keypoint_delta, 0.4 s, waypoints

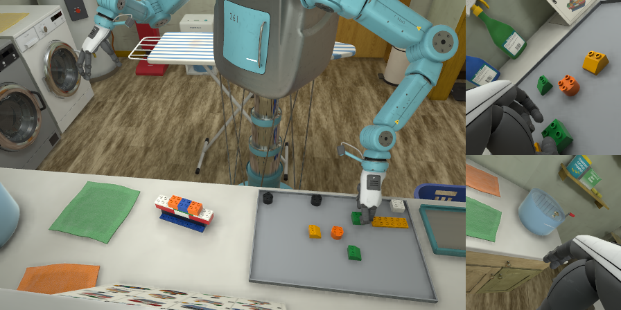R -457 511 993, 0 100 0, -73 0 -69, 96, tips 15 -12 123, 21 106 124, 4 106 125. L 324 759 557, 0 100 0, 14 0 99, 14, tips 17 -26 106, 17 -67 107, 6 -43 74. Base. Camera 794, -3 68 73, 100 5 0

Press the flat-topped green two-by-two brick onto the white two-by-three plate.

R500500500 L500514501499500493501500506t500495500i500504500m500500499 B500500500
